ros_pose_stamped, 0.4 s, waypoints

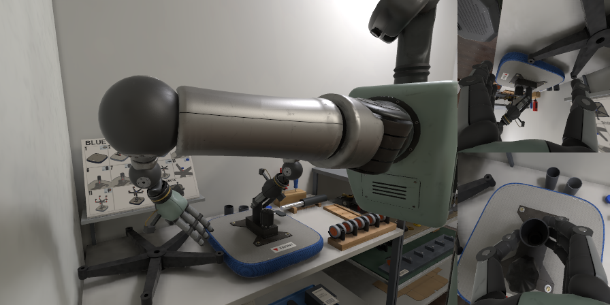R 562 -104 175, 68 1 -73, 5 -100 3, 40, tips 0 -28 145, 23 23 146, 0 29 147, -23 25 147. L 523 291 223, 7 -54 -84, 99 13 0, 126, tips 0 76 145, 23 -74 147, 0 -74 147, -23 -74 147. Base. Camera -57 690 568, 69 -70 -17, -71 -70 -2
right_pose: {position: {x: 0.5619, y: -0.1040, z: 0.1747}, orientation: {x: 0.931, y: 0.027, z: 0.364, w: 0.005}}
right_gripper: {position: 0.0396}
right_thumb: {thumb_x: 0.0000, thumb_y: -0.0279, thumb_z: 0.1446}
right_index: {index_x: 0.0230, index_y: 0.0231, index_z: 0.1457}
right_middle: {middle_x: 0.0000, middle_y: 0.0294, middle_z: 0.1473}
right_ring: {ring_x: -0.0230, ring_y: 0.0252, ring_z: 0.1467}
left_pose: {position: {x: 0.5226, y: 0.2907, z: 0.2228}, orientation: {x: 0.631, y: 0.722, z: -0.186, w: 0.214}}
left_gripper: {position: 0.1261}
left_thumb: {thumb_x: 0.0000, thumb_y: 0.0757, thumb_z: 0.1449}
left_index: {index_x: 0.0230, index_y: -0.0740, index_z: 0.1465}
left_middle: {middle_x: 0.0000, middle_y: -0.0740, middle_z: 0.1466}
left_ring: {ring_x: -0.0230, ring_y: -0.0740, ring_z: 0.1465}
base: {forward: 0.0000, left: 0.0000, turn_left: 0.000}

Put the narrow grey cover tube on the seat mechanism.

right_pose: {position: {x: 0.5620, y: -0.1042, z: 0.1737}, orientation: {x: 0.931, y: 0.025, z: 0.364, w: 0.000}}
right_gripper: {position: 0.0480}
right_thumb: {thumb_x: 0.0000, thumb_y: -0.0337, thumb_z: 0.1447}
right_index: {index_x: 0.0230, index_y: 0.0297, index_z: 0.1457}
right_middle: {middle_x: 0.0000, middle_y: 0.0350, middle_z: 0.1468}
right_ring: {ring_x: -0.0230, ring_y: 0.0308, ring_z: 0.1462}
left_pose: {position: {x: 0.5232, y: 0.2899, z: 0.2226}, orientation: {x: 0.630, y: 0.722, z: -0.189, w: 0.213}}
base: {forward: 0.0002, left: 0.0002, turn_left: -0.001}
